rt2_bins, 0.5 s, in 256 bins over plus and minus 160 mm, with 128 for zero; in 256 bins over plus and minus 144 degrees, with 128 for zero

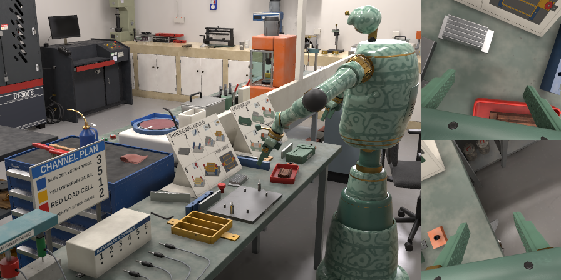R 326 -335 944, 42 -9 -90, -22 -98 0, 66. L 395 385 905, 40 6 -91, 13 -99 0, 102. Base. Camera -482 2400 1669, 47 -83 -29, -87 -49 -1

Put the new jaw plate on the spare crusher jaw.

0 128 128 128 128 128 128 102 177 189 130 128 128 124 19 128 128 128
